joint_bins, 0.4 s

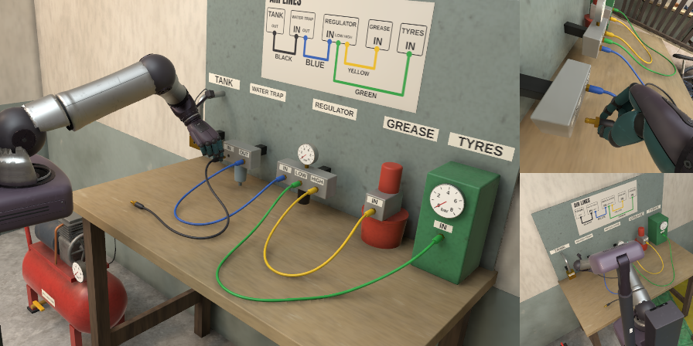R joints 4 71 55 66 86 -91 -23, 695 99 117, 36 -2 -93, -5 -100 0, 2, tips 13 35 124, 18 58 126, 7 45 63, -10 43 56, -22 42 50. Torso joints 705. Base. Camera -236 -1184 684, 61 70 -36, 77 -64 6

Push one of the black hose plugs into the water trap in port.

128 128 128 128 128 128 128 0 128 128 128 128 128 128 128 128 128 128 128 128 128 128 128 128 128 128 128
